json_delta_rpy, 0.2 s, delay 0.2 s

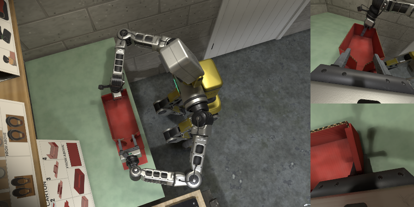R 459 -134 20, 23 0 -97, 0 -100 0, 9. L 455 165 99, 0 -95 -30, -100 0 0, 68. Base. Camera 380 501 1464, -10 -33 -94, -95 31 -1

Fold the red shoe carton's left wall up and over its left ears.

{"right": {"grip": 0.07}, "left": {"position": {"x": -0.4, "y": -7.1, "z": -19.4}, "rotation": {"roll": 5.4, "pitch": 0.0, "yaw": 0.1}, "grip": 0.56}}
